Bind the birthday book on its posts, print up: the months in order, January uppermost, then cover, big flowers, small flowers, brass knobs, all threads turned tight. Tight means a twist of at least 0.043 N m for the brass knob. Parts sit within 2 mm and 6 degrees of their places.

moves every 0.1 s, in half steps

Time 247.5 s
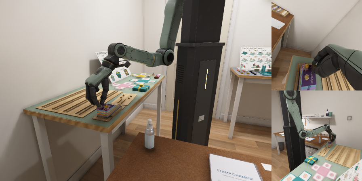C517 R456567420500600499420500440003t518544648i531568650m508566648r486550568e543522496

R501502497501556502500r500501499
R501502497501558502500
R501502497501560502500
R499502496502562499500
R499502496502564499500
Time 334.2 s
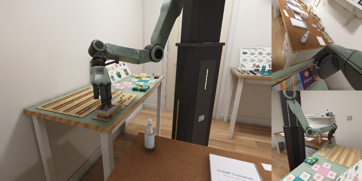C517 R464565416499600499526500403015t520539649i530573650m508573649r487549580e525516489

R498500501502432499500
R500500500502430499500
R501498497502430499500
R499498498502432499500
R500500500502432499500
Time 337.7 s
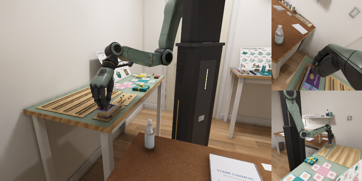C517 R464567416500600499454500411003t519545649i531571650m508564649r487550569e541522496

R501502497501560502500
R501502497501558502500m500499499r500501498
R501502497501558502500
R501500497501558502500
R501502497501558502500
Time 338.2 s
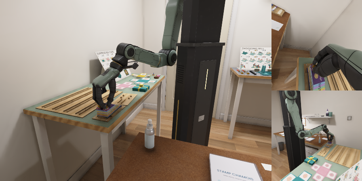C517 R465567416500600499414500450003t519545649i531571650m508564649r487551567e548523497

R501502497501558502500
R498502497501560502500
R498502497500564500500
R498500497502566499500
R498502497503568501500
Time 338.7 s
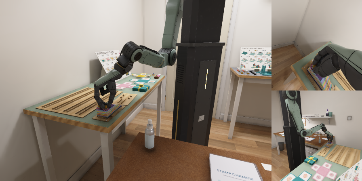C517 R465567416500600499400500507003t517545648i531570649m508565649r487551567e546522489

R498502497503570501500t505511497m500498500
R498500497502570499500
R498500497502570499500
R498500497503552501500t508510497m499497499
R497500499503524501500
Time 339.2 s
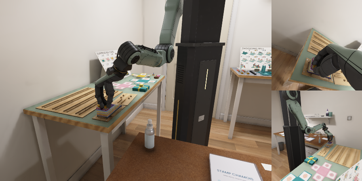C517 R465567415499600499420500560003t516545648i531569649m508566650r487551567e539516474

hold
hold
hold
R497504499502498499500t505506498i499497499m500498499
R499506498502494499500t501501500i500499500m500499500
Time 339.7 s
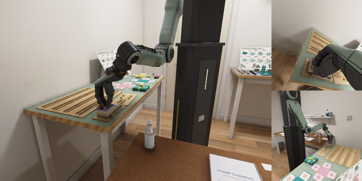C517 R465567415499600499420500560004t517545648i531569649m507566650r487551567e538515473

R500506500502488499500t500499500i500501500m500501500
R498502501502482499500
R498498501500462500500t501500500i500502500m500502500
R500494500500442500500t501500500i500502500m500502500
R500490500500434500500t501497499i500504500m500506500
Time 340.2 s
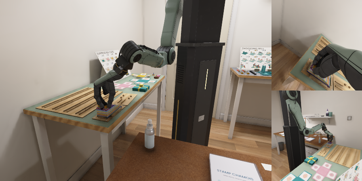C517 R465566416500600500404500528008t517543649i531572649m507568650r487551567e542519481

R498488501500434500500i500503500m500505500
R501494502500436500500t500496500i500501500m500505500r500499502
R501500502498436501500t501498500r500498506
R499500503498436501500t502499501m501501500r500498509
R499500503500438500500i500500501r500498508
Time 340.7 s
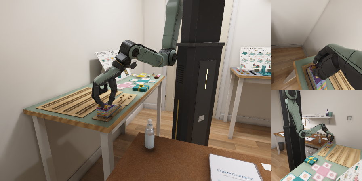C517 R465565416500600500406500467015t519539648i531573649m508574650r487549574e547523493

R498500501500440500500r500499506
R498502501498442501500r500500504
R500502500498442501500
R501500502500444500500
R499500503500442500500
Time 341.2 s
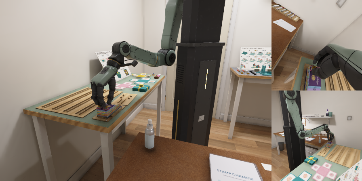C517 R465565416499600500438499421016t519539649i531574650m508574650r487549579e546523497

R498502501501440497500
R497500499501438497500
R498500501500436500500
R498500501500436500500
R498500501502434499500
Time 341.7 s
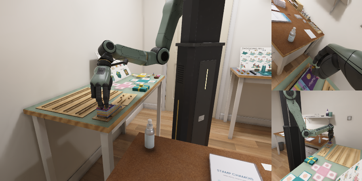C517 R464565416499600500488499401016t519539649i531574650m508574650r487549579e535520493

R498502501502434499500
R499506498502434499500
R499510498502434499500
R499510498502436499500
R500508500501444497500
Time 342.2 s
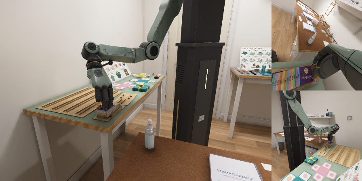C517 R464567416499600500549500413016t519539649i531574650m508574650r487549579e518512484

R500504500500468500500
hold
hold
hold
hold
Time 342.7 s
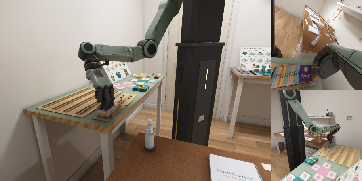C517 R464568416499600500561500421016t519539649i531574650m508574650r487549579e515509482

R501502502502502499500t500503500i500496500m500497500
R503502501502504499500t500506500i500494500m500495500
R503500501500506500500i500494500m500495500
R503498501498510501500t500501500i500493500m500495500
R500498500500518500500i500493500m500495500
